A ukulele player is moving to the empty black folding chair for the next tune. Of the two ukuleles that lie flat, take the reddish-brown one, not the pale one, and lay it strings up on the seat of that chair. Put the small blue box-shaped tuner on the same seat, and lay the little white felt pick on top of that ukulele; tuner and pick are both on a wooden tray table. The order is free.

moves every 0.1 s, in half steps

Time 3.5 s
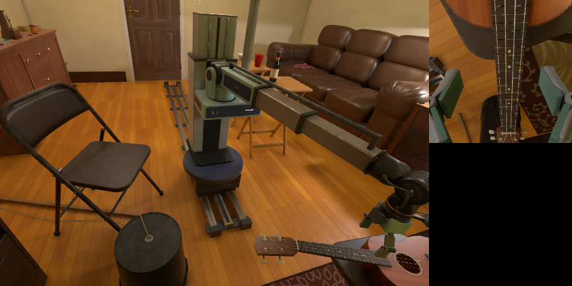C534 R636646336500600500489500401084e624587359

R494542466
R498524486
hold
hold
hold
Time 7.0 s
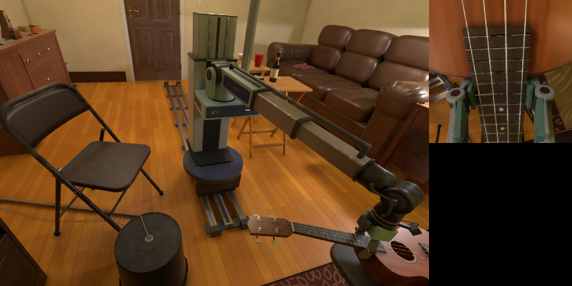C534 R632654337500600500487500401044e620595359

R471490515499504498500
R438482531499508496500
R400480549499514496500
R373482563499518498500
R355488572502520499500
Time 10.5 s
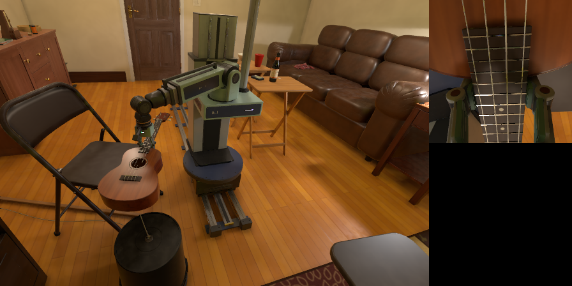C534 R431654454501600500400502507044e452594468

R376488622501524502500
R378486624501522502500
R382488623501520502500
R397502610501514502500
R415518592500510500500
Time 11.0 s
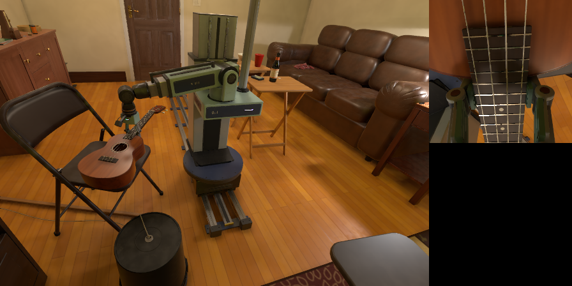C534 R409653477501600499402501521044e431593487

R442534563
R463540538
R482532516
hold
hold
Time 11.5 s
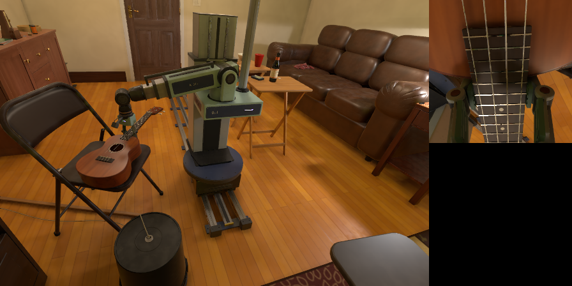C534 R401660485501600500403501523044e424599493

R500498500
hold
R500496500499500502500
hold
hold
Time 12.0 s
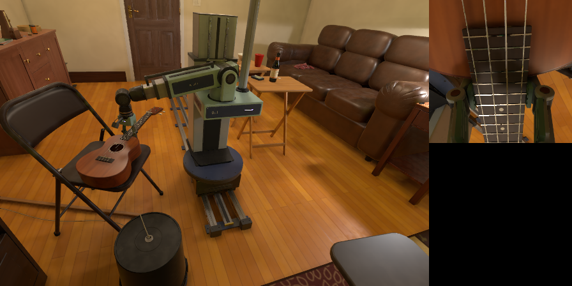C534 R401660485501600500403501523044e424599493

hold
R500498500
R500500500
R500504500
R499506498
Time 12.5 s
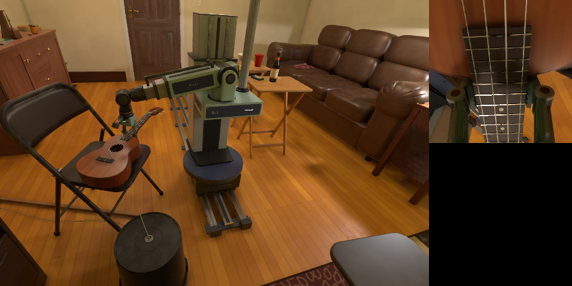C534 R401661485500600500403500523044e424599493

R499506498
R502508499
R502510499
R500510500
R500510500
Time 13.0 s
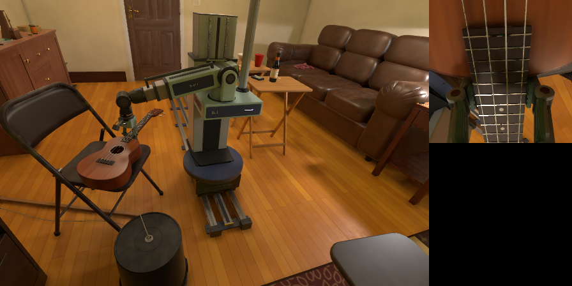C534 R401664485500600500403500523044e424601493

R500510500
R500512500
R500512500
R500512500
R500512500
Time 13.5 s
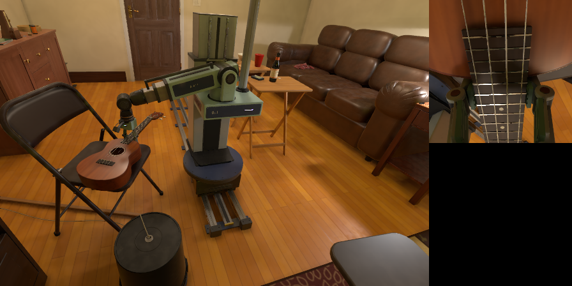C534 R401667485500600499403500523044e424604494

R500512500
R500512500
R500510500
R500510500
R500508500
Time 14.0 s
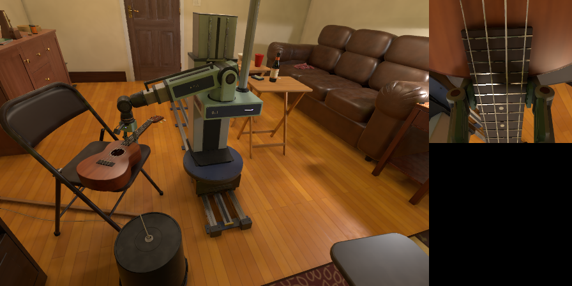C534 R401670485500600499403500523044e424606493

R500508500
R500508500
R500496500
hold
hold
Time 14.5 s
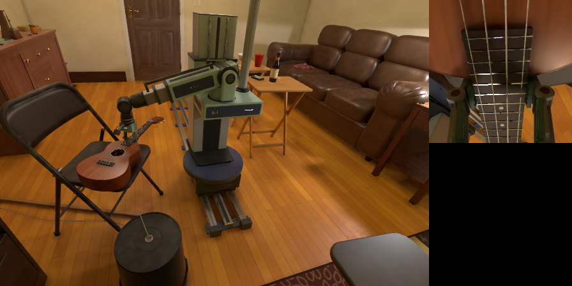C534 R401670485500600499403500523044e424607493

hold
hold
hold
R500500500500500500536
hold
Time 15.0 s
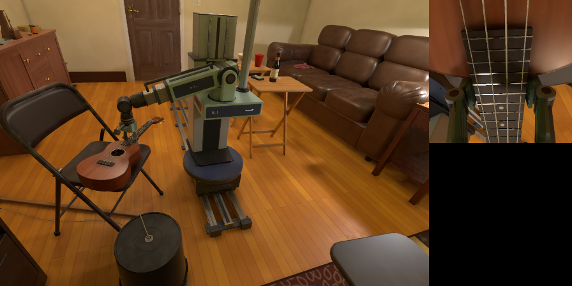C534 R401670485500600500403500523053e424607493

hold
hold
R500498500
R500484500
R501462502
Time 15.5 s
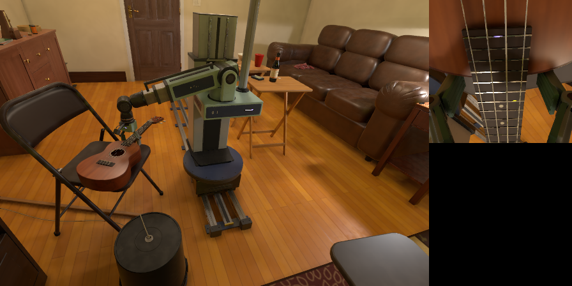C534 R401669485500600500403500523080e424606493

R501430502
R501404502
R500394500
R501396502502500499500
R500412500
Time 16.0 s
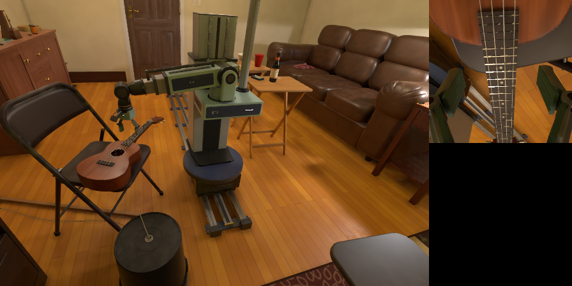C534 R401650485500600500403500523080e425592494

R500432500
R500458500
R500478500
hold
hold
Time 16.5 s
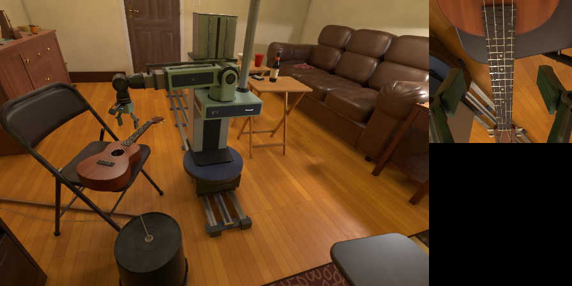C534 R401642485500600500403500523080e425584494

hold
hold
B497500502
B491500507
R500500500 B483500513
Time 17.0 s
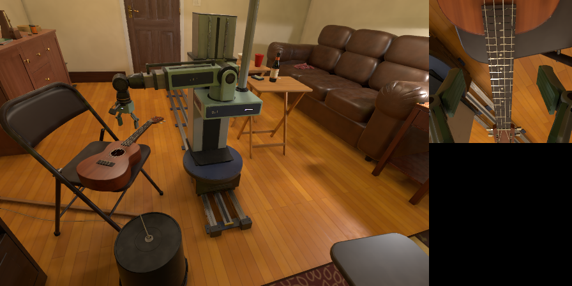C534 R401642486500600500402500522080e424584494

B475500519
B468501524
B461502528
B455503533
B449504537
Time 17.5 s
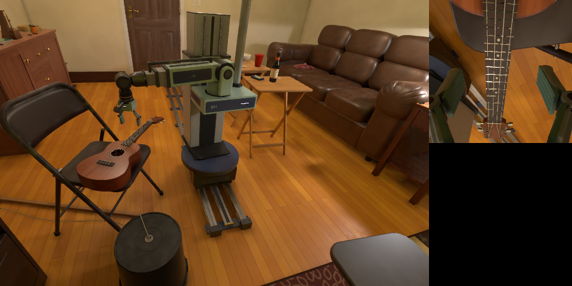C534 R402642493500600501401500512080e424584503

B444506541
B439509544
B435511547
B432513549
B431517551
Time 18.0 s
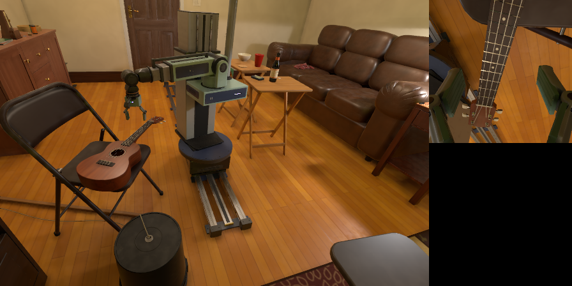C534 R405643508500600501400500495080e425584520

B431520552
B431522552
B432525551
B434527550
B437528549
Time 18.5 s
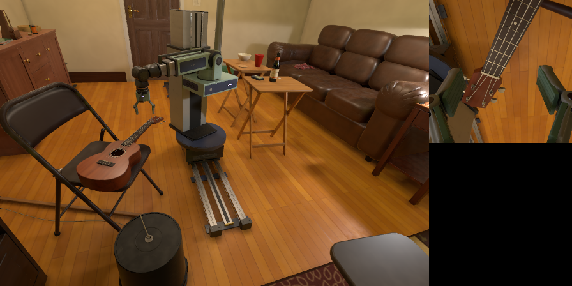C534 R413642528500600501403500476080e429584544

B442529547
B447530544
B452529540
B457527537
B463525533
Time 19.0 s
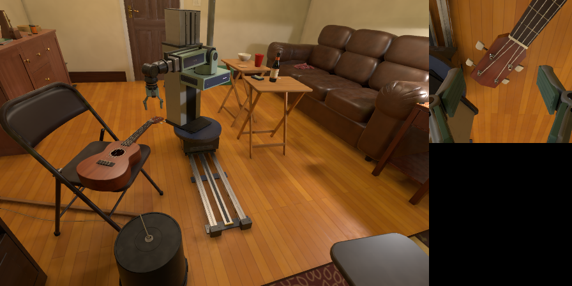C534 R421642546500600500408500461080e434584565

B469522528
B475519523
B481515518
B487510513
B493506507
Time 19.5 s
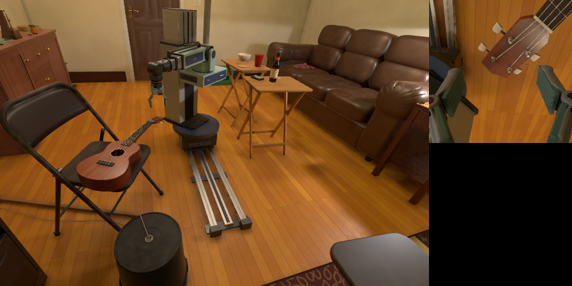C534 R425642555500600500411500455080e437584576

hold
hold
hold
hold
hold
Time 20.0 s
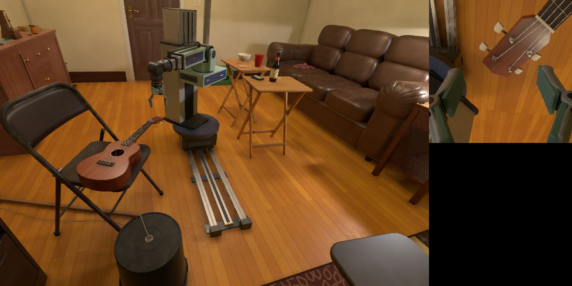C534 R425642555500600500411500455080e437584577

R516494497
R536488494
R566478491
R592470487500498500500
R620460483
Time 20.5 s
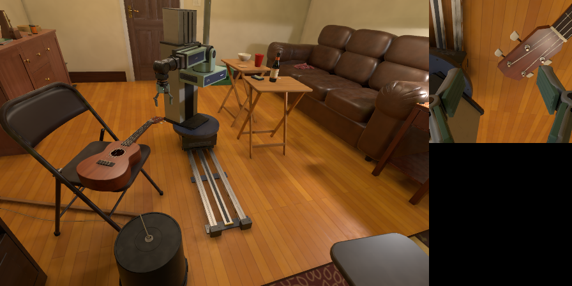C534 R436639554500600500411500454080e445582576

R640454479
R653452480500498500500
R657452481
R660452484499498498500
R661452486499498498500
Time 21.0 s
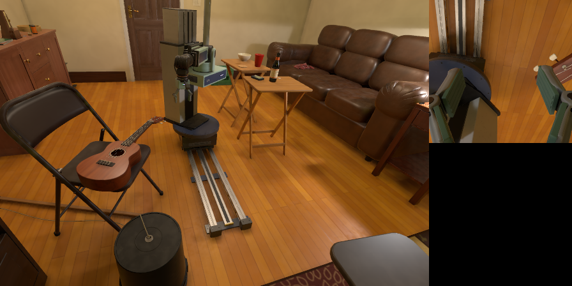C534 R467629550499600500412499453080e470574575

R662452491499496498500
R663454495
R663458502
R662460506499498498500
R663464514501496498500
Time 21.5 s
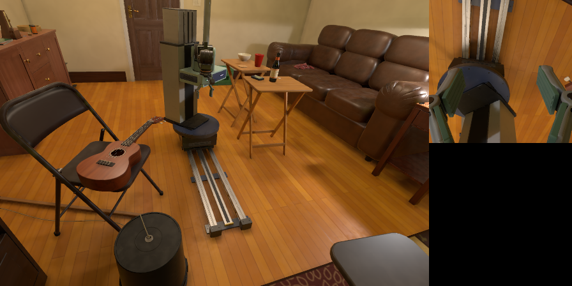C534 R501620550499600500413499451080e496567575

R665466522501496498503
R664472531501496498500
R663476541499496498504
R660482553
R656484562499496498500
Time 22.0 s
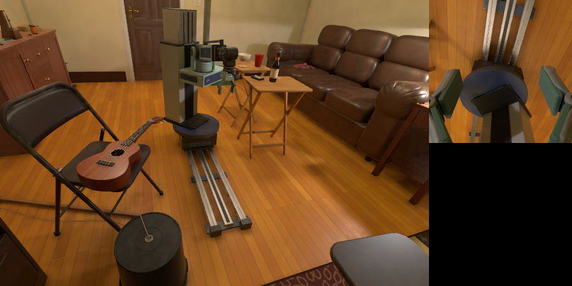C534 R534614558499600500414499449084e523562580

R653488571
R647492580501496498503
R643494589
R637496597501496498500
R634496606
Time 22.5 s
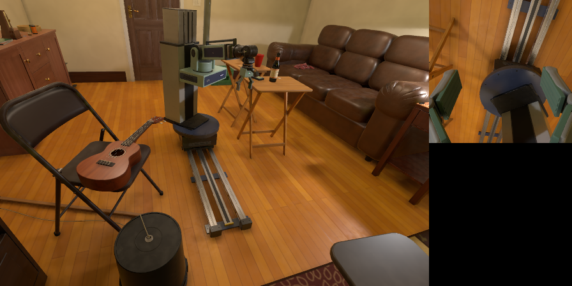C534 R563613576499600500415499447087e546561593

R627498612501496498503
R619496619
R612494625501496498500
R604488634
R595484639502496499500
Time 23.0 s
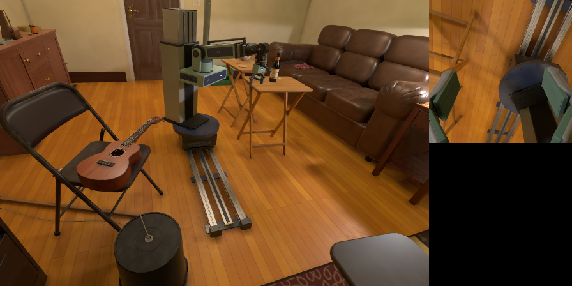C534 R587611602500600500416500445090e565560613

R583476644
R572470650502496499503
R558464654501496498503
R547460657501496498503
R535460661502498499503
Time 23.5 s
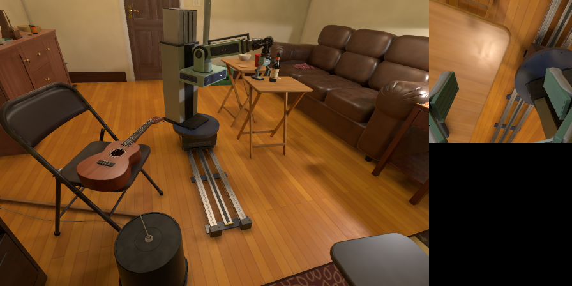C534 R599605630500600500418500443093e576555638

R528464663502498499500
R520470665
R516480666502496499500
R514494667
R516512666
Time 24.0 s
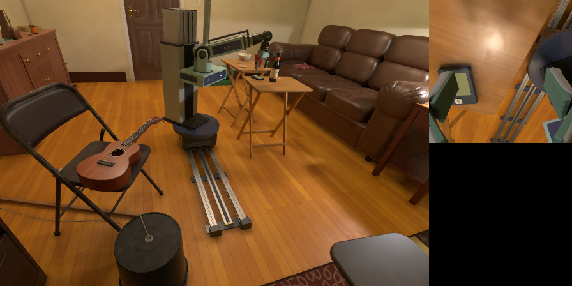C534 R603600667500600499419500441093e579550665

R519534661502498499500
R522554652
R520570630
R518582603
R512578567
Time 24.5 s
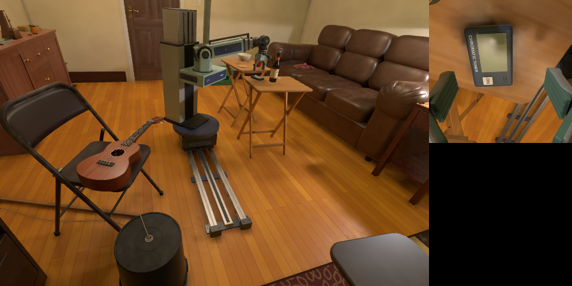C534 R607612694500600499419500441093e582558688

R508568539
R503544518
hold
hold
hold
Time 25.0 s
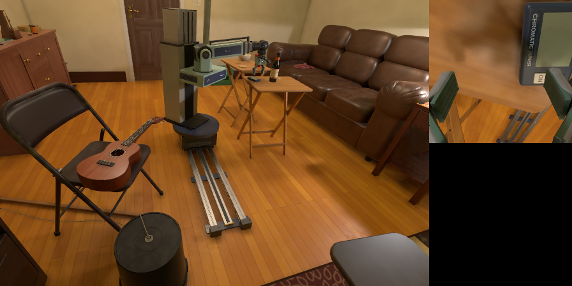C534 R607619698500600500419500441093e583566692

hold
B498501496
B492507484
B484514467
B475521450
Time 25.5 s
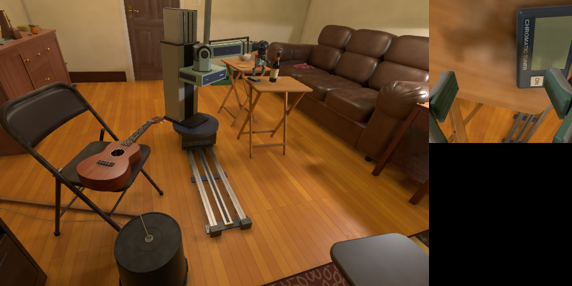C534 R607619695500600500416500446093e583566691

B469525439
B464525433
B463523433
B465521438
B470516449
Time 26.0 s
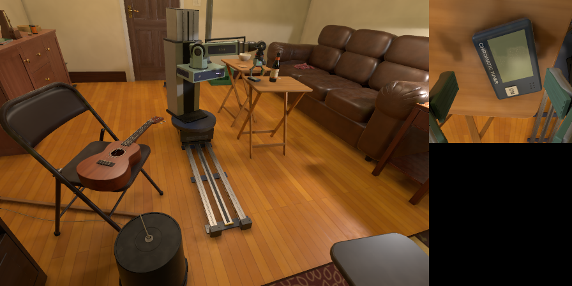C534 R600619686500600500405500467093e576566687

B478509463
B489504481
hold
R502500499
hold
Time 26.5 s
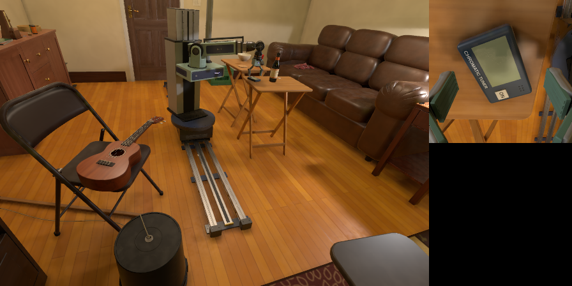C534 R598619683500600500404500472093e573566686

hold
hold
R501504504500486500500
R500506506500472500500
R501512510500458500500
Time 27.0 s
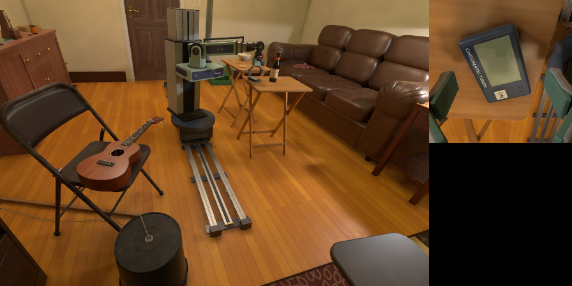C534 R598619684500600500406500466093e573566686

R501516510500452500500
R500530508500462500500
R500538506500476500500
R499534504
hold
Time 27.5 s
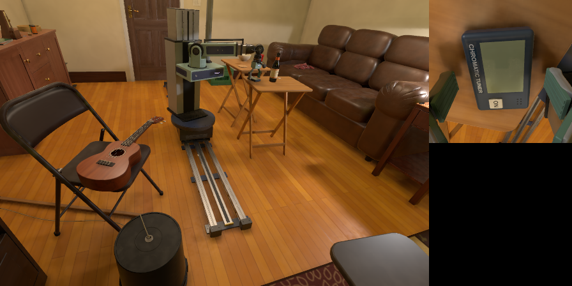C534 R598625686500600500416500445093e573570688

hold
hold
hold
R500500500500500500460
R500500500500500500460
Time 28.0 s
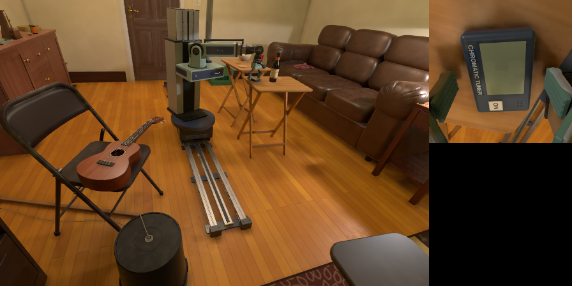C534 R598626686500600500417500445093e573571688

R500500500500500500460
R500500500500500500460
R500500500500500500460
R500500500500500500490
R500492500500500500490
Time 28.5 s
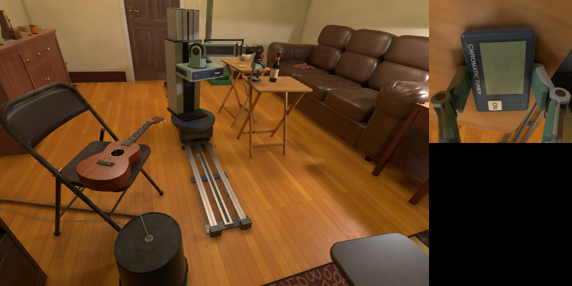C534 R598626686500600500417500445065e573571688

R500476500500500500490
R500460494
R497446484
R495446468
R490456453
